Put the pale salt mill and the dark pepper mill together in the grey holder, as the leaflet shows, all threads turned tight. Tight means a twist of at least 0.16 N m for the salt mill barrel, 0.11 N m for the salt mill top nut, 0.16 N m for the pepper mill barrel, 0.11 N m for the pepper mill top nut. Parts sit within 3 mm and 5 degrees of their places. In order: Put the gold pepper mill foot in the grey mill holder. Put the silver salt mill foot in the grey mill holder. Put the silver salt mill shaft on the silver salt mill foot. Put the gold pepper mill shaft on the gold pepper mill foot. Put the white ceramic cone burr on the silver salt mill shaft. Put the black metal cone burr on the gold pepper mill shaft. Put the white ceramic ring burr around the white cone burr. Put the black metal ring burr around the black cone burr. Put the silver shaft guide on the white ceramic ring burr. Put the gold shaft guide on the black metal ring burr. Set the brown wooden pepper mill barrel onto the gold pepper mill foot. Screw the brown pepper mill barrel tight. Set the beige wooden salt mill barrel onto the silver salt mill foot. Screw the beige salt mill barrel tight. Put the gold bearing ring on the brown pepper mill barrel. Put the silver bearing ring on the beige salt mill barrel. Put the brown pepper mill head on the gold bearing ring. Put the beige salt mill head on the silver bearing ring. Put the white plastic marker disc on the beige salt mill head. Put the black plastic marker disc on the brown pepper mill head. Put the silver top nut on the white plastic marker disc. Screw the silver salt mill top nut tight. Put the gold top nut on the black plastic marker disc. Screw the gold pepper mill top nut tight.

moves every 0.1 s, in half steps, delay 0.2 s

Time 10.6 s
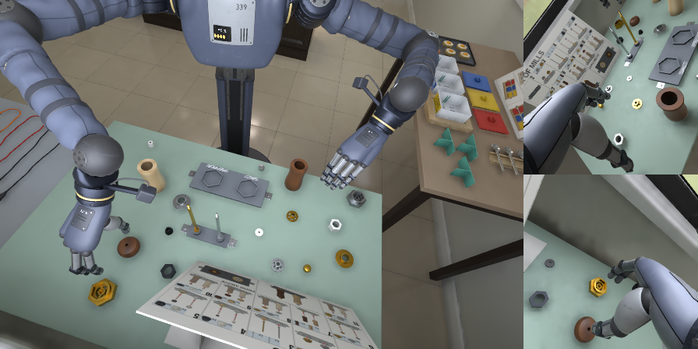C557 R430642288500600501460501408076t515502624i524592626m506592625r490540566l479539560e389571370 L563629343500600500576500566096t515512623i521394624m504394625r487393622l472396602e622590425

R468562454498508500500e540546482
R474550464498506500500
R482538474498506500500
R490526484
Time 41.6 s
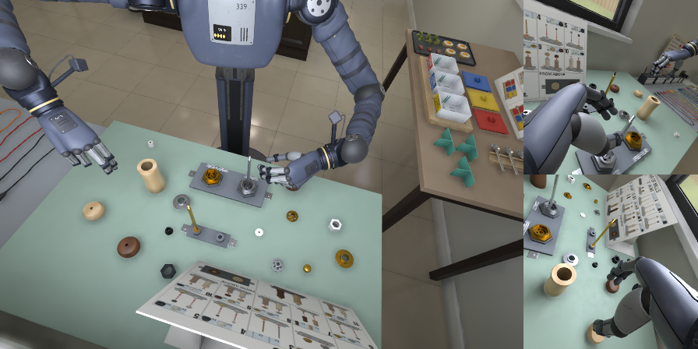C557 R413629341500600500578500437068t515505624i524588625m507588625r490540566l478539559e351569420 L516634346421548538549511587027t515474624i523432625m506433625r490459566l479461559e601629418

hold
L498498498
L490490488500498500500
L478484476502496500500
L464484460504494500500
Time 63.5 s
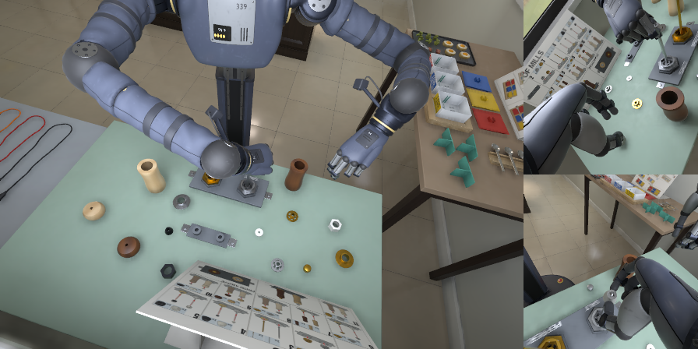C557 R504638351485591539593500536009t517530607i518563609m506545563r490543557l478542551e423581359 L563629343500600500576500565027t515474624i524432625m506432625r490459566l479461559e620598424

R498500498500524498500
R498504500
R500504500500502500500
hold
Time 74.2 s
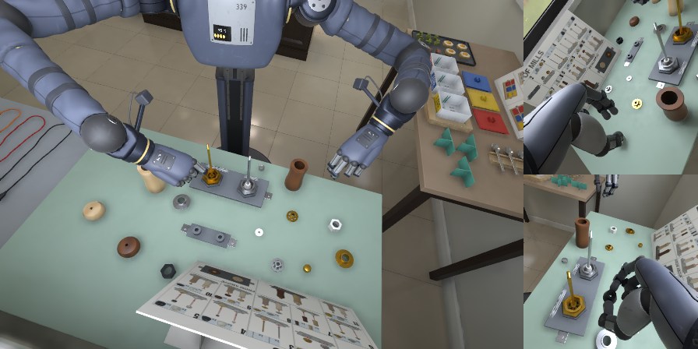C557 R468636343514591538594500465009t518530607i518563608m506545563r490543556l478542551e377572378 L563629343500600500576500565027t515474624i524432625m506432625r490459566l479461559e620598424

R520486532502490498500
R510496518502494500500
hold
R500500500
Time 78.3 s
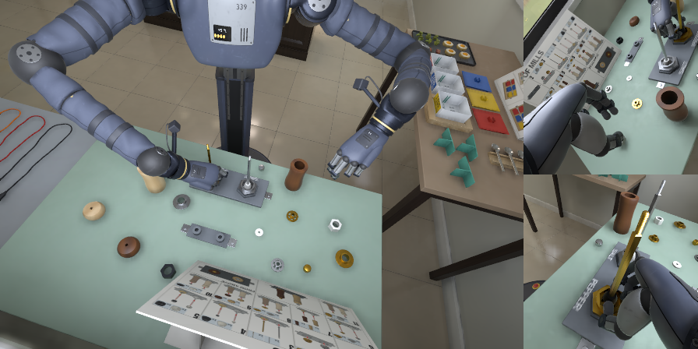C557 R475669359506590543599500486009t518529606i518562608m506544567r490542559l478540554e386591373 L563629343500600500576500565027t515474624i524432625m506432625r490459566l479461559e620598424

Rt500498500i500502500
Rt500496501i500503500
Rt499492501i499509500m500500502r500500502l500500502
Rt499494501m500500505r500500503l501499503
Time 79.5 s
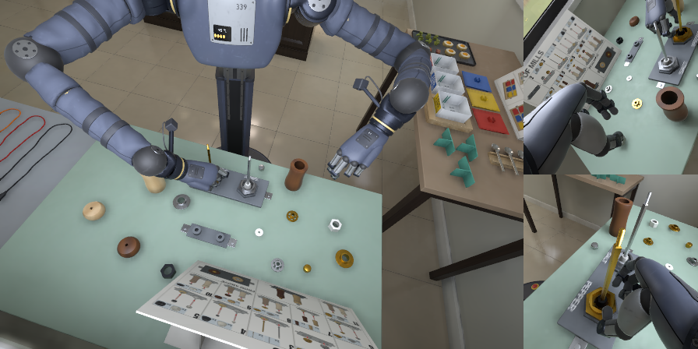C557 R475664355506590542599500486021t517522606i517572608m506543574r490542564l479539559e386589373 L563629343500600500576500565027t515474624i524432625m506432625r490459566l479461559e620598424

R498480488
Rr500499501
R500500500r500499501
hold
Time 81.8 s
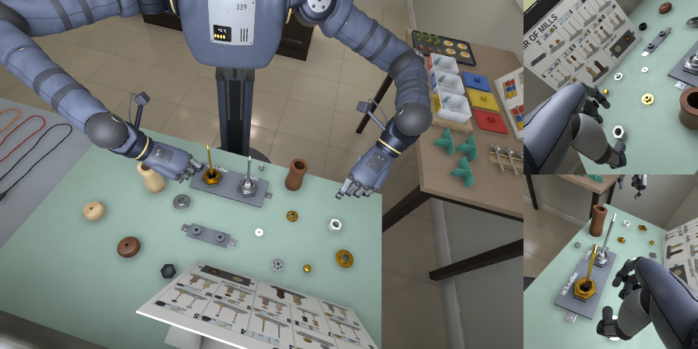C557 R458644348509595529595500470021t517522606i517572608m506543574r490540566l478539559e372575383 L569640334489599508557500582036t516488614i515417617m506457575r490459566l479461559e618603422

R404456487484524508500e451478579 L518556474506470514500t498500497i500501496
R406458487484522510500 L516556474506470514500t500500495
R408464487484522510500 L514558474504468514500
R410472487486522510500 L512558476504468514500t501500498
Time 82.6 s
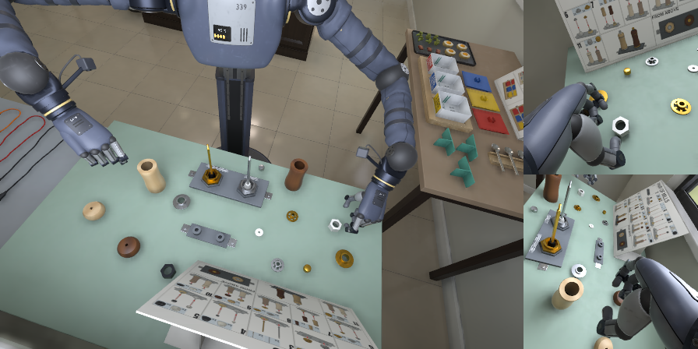C557 R419629342503600503581500441021t517522606i517572608m506543574r490540566l478539559e352570415 L574664323464593505515500599031t516485607i516422608m506457574r490459566l479461559e613614422

R482506498498504504500 L500518496
hold
R500500500
hold
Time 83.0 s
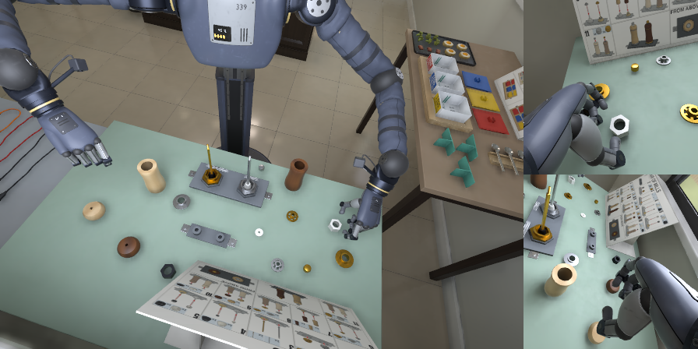C557 R413630341500600500578500437021t517522606i517572608m506543574r490540566l478539559e351572420 L574670321459591502505500600031t516485607i516422607m506457574r490459566l479461559e611618423

L498502500t500497499i500504500
L494510500500498500500t500498500i500502500
L490520502500494500500t501495499i501505499m500500498r500500498l500499498
L488526502500494500500t500499500i500501500m500500501r500501500l500499500
L488528502500496500500t501496499i501504499m500500499r500500499l500500499
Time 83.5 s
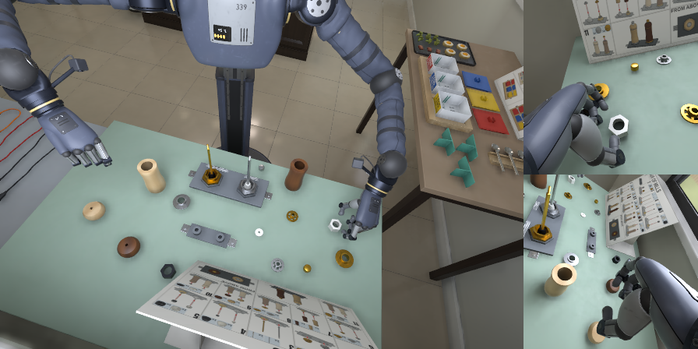C557 R413630341500600500578500437021t517522606i517572608m506543574r490540566l478539559e351572420 L573671321459591501504500600027t516483607i516424607m506457574r490459566l479461559e611618423

L492522500t500501500i500499501m500500501r500500501l500500501
L494516500
L496508500m500500501l500500501
hold
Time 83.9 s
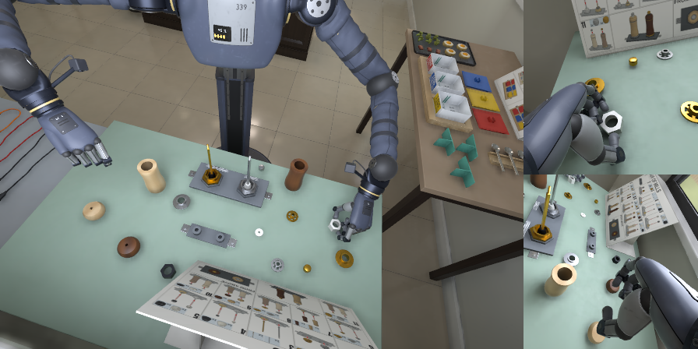C557 R413630341500600500578500437021t517522606i517572608m506543574r490540566l478539559e351572420 L571676321459591500501500600024t516480606i517426607m506457573r490460565l479461559e609621423

hold
Lt500495500i500505500
hold
Li500505500
Li501505500
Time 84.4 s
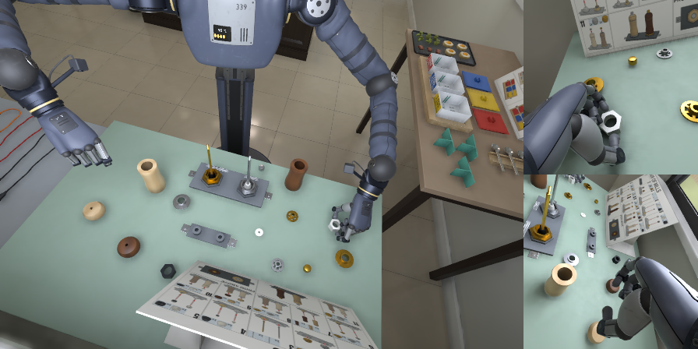C557 R413630341500600500578500437021t517522606i517572608m506543574r490540566l478539559e351572420 L571676321459591500501500600023t516480606i516427608m506457573r490460566l479461559e609621423

Lt500503500i501505500
Lt500504500i501505500
Lt500500499i500501499
Lt500495499i500503498m500500499r500500499l500500499
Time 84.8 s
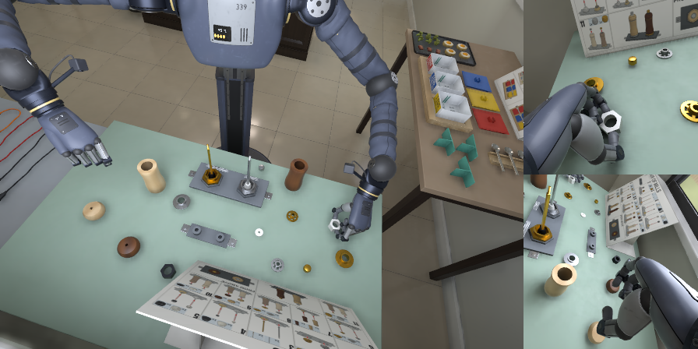C557 R413630341500600500578500437021t517522606i517572608m506543574r490540566l478539559e351572420 L571676321459591500501500600019t516479606i517433608m506457573r490460566l479461559e609621423

Lt501491498i501505497m500500497r500500497l501500497
Lt501492498i501506497
Lt500492498i501508497m500500497r500500497
Lm500500497r500500497l501500498
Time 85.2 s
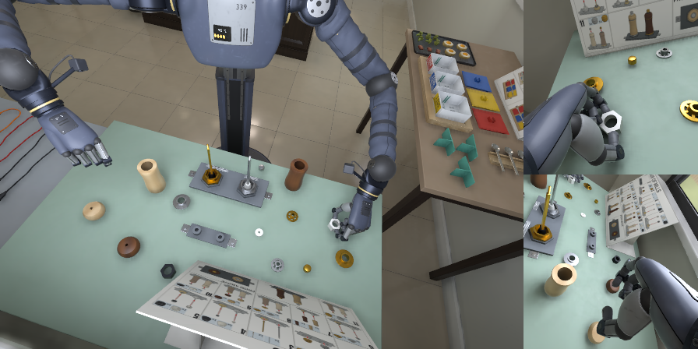C557 R413630341500600500578500437021t517522606i517572608m506543574r490540566l478539559e351572420 L571677322459591500501500600016t517477606i518434607m506456572r490460564l479461558e609621423

Lt500493498m500500497l500500498
Lm500500497r500500497l500500498
Lm500500497r500500497l500500498
L498496500
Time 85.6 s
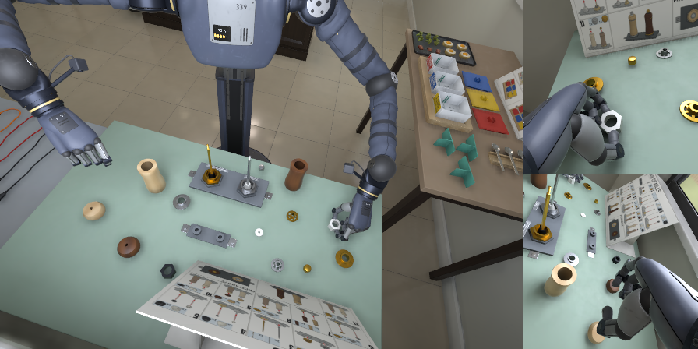C557 R413629341500600500578500437021t517522606i517572608m506543574r490540566l478539559e351572420 L571677322459591500501500600016t517476607i517433608m506456568r490460561l479461555e609621423

L498484500m500500497r500499497l500499498
L490468504500504500500
L476454510500512500500
L458444516500520500500m500499498r499499499l500499499
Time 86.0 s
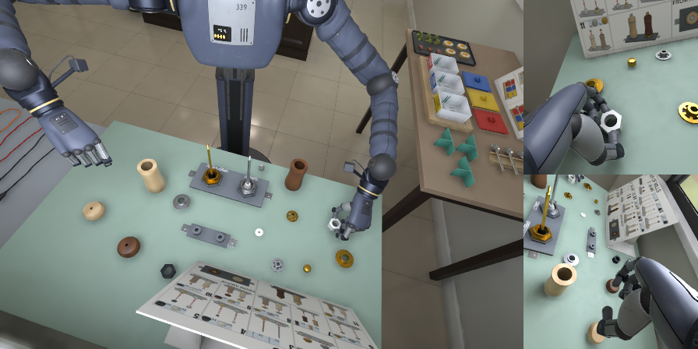C557 R413630341500600500578500437021t517522606i517572608m506543574r490540566l478539559e351572420 L570674322459591500501500600016t517476607i517433608m506456565r491459558l479460553e609621423

L444436519500524500500
L434432523500526500500
L430432525500528500500r500498499l500499499
L426434527500528500500
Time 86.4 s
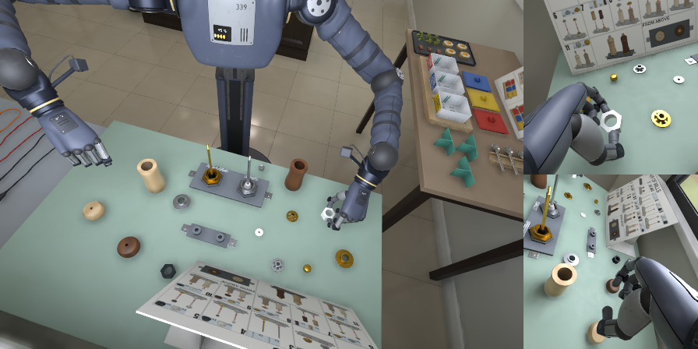C557 R413630341500600500578500437021t517522606i517572608m506543574r490540566l478539559e351572420 L561662325460591506516500599016t517476607i517433608m506455563r490458557l478459552e611618422

L424436529502528502500
L422436529502528502500
L420438527500528500500
L418440529500530500500
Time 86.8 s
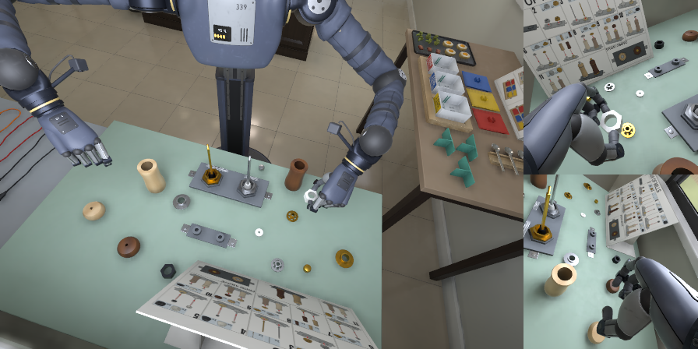C557 R413630341500600500578500437021t517522606i517572608m506543574r490540566l478539559e351572420 L545648332462591515536500593016t517476607i517433608m506455562r490457556l478458551e611616417

L418442531500530500500
L420446529500528500500
L422452529500526502500
L428460527502524502500
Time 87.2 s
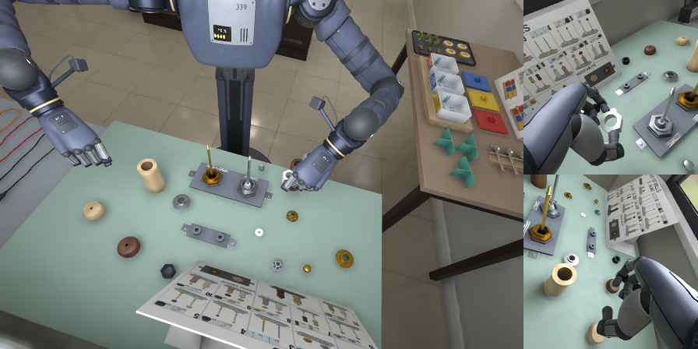C557 R413630341500600500578500437021t517522606i517572608m506543574r490540566l478539559e351572420 L527636338467592522555500584016t517476607i517433608m506455562r490457556l478458551e606616408

L436468523502520500500t499493497
L448478519500516500500
L460490516500512500500
L476498510500508502500
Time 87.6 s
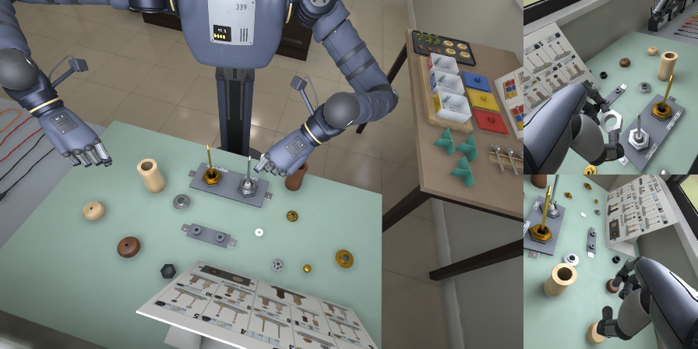C557 R413630341500600500578500437021t517522606i517572608m506543574r490540566l478539559e351572420 L513628344470591528568500574016t517476607i517433608m506455562r490457556l478458551e599617398

L490500504
hold
hold
hold
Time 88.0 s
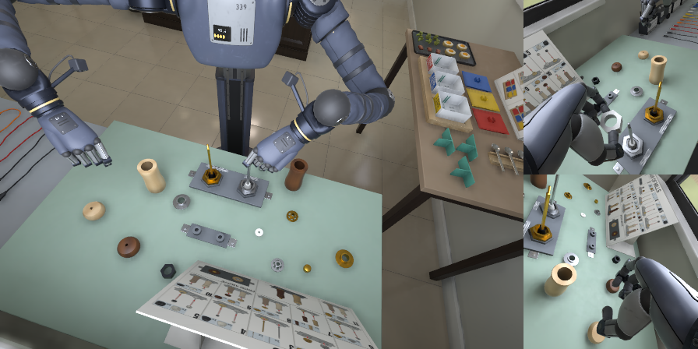C557 R413630341500600500578500437021t517522606i517572608m506543574r490540566l478539559e351572420 L508627345471591529571500570016t516475607i517433608m506455562r490457556l478458551e595617394

L488502514500498500500
L478506526
L478514528502498500500
L486520520502496500500
L492524510
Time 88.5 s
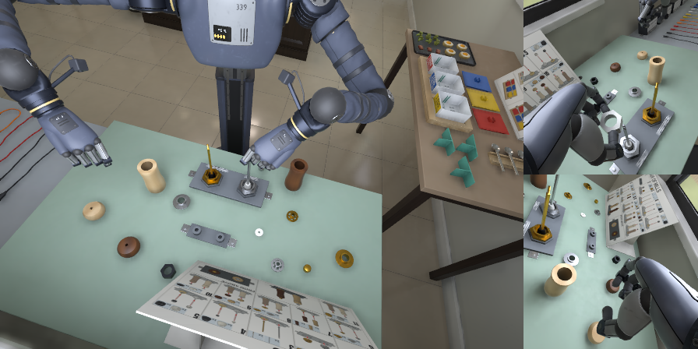C557 R413630341500600500578500437021t517522606i517572608m506543574r490540566l478539559e351572420 L506628348471591529571500571016t516475607i517433608m506455562r490457556l478458551e595618395

L498524502
L500528500
L500532500
L500544500
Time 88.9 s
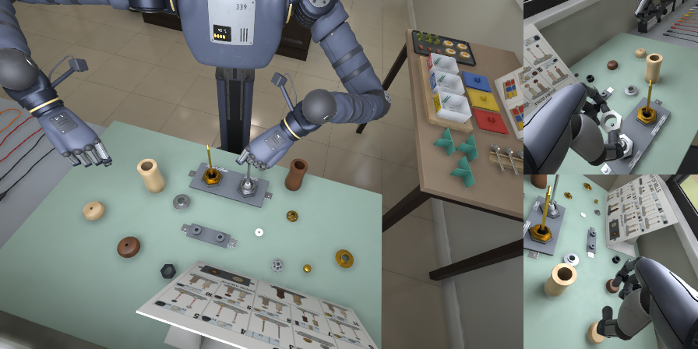C557 R413630341500600500578500437021t517522606i517572608m506543574r490540566l478539559e351572420 L504632351470591529569500572016t516475607i517433608m506455562r490457556l478458551e595621397

L500554500
L502564500
L502572500
L500574500
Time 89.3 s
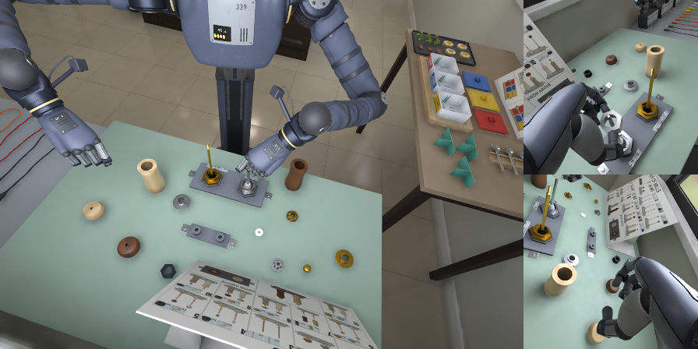C557 R413630341500600500578500437021t517522606i517572608m506543574r490540566l478539559e351572420 L504642350470591529570500572016t516475607i517433608m506455562r490457556l478458551e595624400

L500572500500500500500
L500562500
L500548500
L500534500
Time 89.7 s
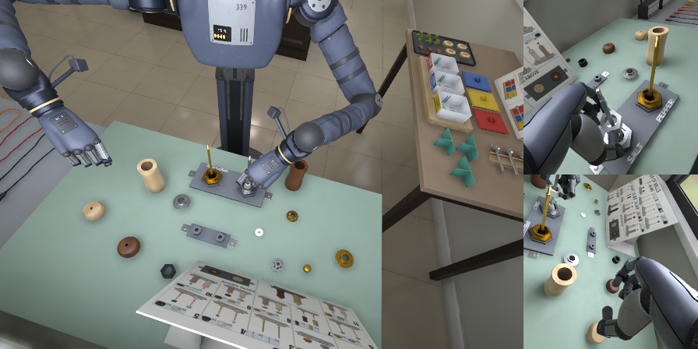C557 R413630341500600500578500437021t517522606i517572608m506543574r490540566l478539559e351572420 L504657350470591529570499572016t516475607i517433608m506455562r490457556l478458551e594629405

L500524500
L500516502
L500512500
L500510500
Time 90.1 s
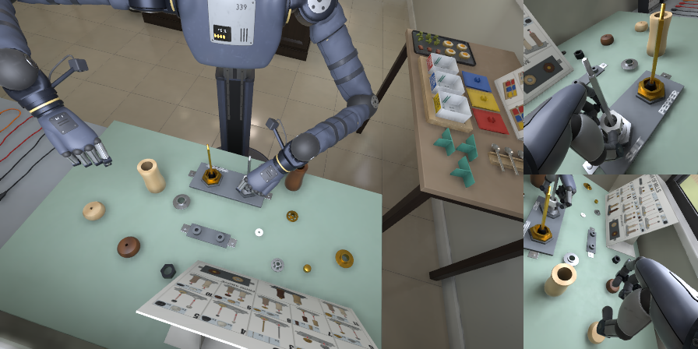C557 R413630341500600500578500437021t517522606i517572608m506543574r490540566l478539559e351572420 L504665350470591529570499572016t516475607i517433608m506455562r490457556l478458551e593631408

L500508500
L500506500
L500504500
hold
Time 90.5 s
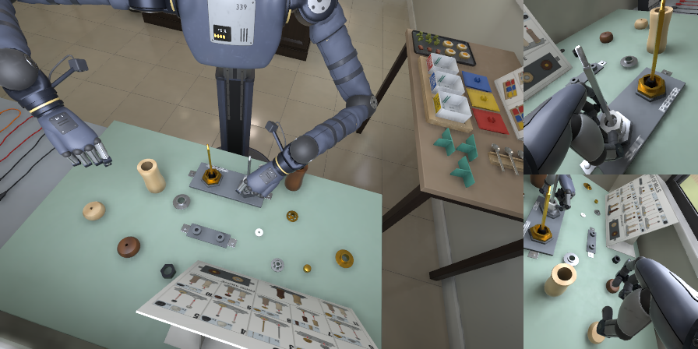C557 R413630341500600500578500437021t517522606i517572608m506543574r490540566l478539559e351572420 L504668350470591529570500572016t516475607i517433608m506455562r490457556l478458551e593632408

hold
hold
L500504500
L500506500
hold
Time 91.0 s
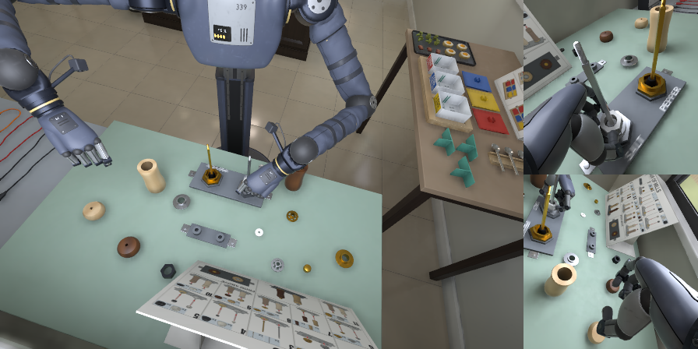C557 R413630341500600500578500437021t517522606i517572608m506543574r490540566l478539559e351572420 L504668350470591529570500572016t516475607i517433608m506455562r490457556l478458551e592632408

hold
Lt499494497i502509497
hold
Lt499495498i501507498
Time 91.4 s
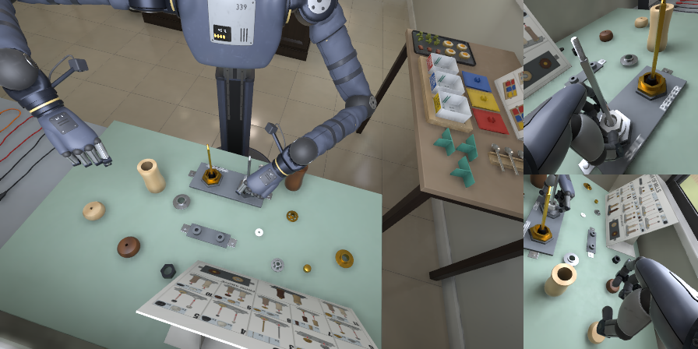C557 R413630341500600500578500437021t517522606i517572608m506543574r490540566l478539559e351572420 L504669350470591529570500572016t516475607i517433608m506455562r490457556l478458551e592632408

Lt500499499i500502499
L500500500500502500500t500501500i499499499
Lt500503500i499498499
L500500500500500500500t500504501i500497500
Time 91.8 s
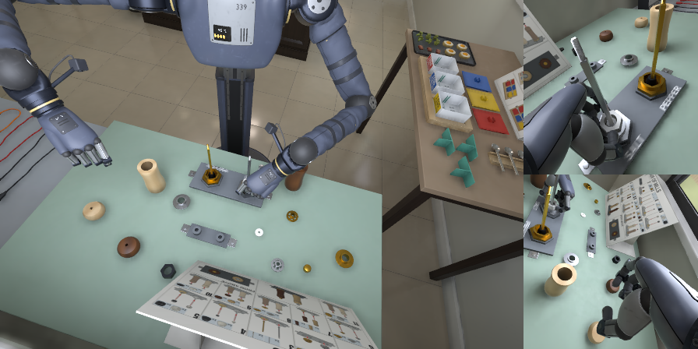C557 R413630341500600500578500437021t517522606i517572608m506543574r490540566l478539559e351572420 L504669350470591529570500572016t516475607i517432608m506455562r490457556l478458551e592632408

Lt500505501i500496500
Lt498509501i499492500m500501505r500502504l500502504
Lt498509500m500501506r500501503l500501503
L502498500t500503499m500499507r500502507l501502506
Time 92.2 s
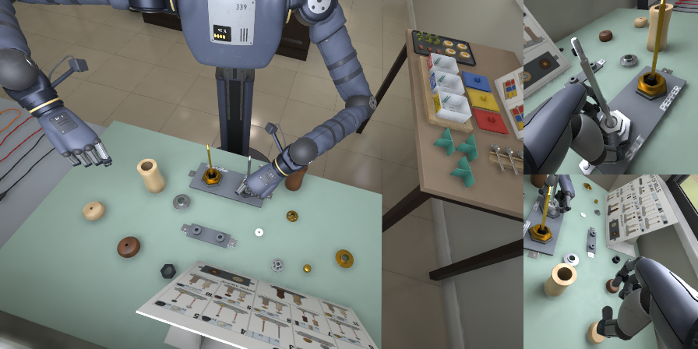C557 R413630341500600500578500437021t517522606i517572608m506543574r490540566l478539559e351572420 L504669350471591529570499572023t516480607i517428608m506455562r490457556l478458551e592632408

L506490496t501499499m500500506r500500504
L510478490m500500506r500501503l500500503
L516464484r500500502l500500502
L520456480r500500502l500500502
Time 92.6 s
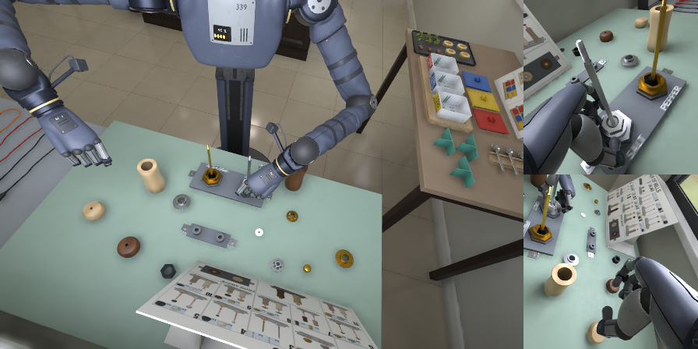C557 R413630341500600500578500437021t517522606i517572608m506543574r490540566l478539559e351572420 L504668350471591529570499572031t515485607i516423608m506456570r490459562l479460556e593632408

L518456482r500500502l501501502
L516462484r500500502
L510478490
Lr500501501
